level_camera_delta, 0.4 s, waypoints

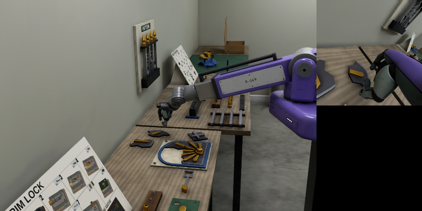R -6 637 1625, -17 98 11, -30 -16 94, 11, tips 18 26 104, 18 69 105, 6 36 87, -9 31 78, -18 32 70. Base. Camera 716, -1 32 95, 100 4 0

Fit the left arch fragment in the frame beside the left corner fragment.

R480534537501467490499t500500500i500500500m500500499r500500500l500500501 B500500500
